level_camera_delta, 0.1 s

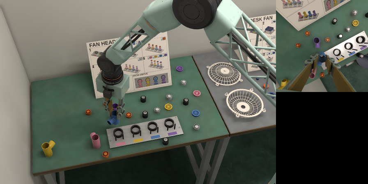R -122 1209 934, -3 100 1, 91 3 -41, 34. Base. Camera 2144, -1 75 66, 100 1 0

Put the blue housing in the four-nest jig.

R554496501500465497494 B500500500
